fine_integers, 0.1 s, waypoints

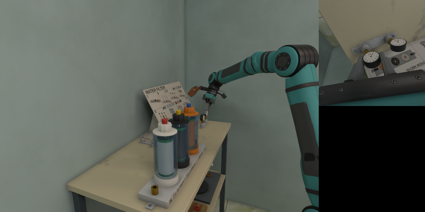R 723 -326 69, 13 36 -92, -22 92 33, 39. Camera 119 827 421, 64 -74 -23, -76 -65 -3
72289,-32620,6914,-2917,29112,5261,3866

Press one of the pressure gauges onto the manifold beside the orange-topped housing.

70589,-28383,14890,-2766,29123,5243,2885
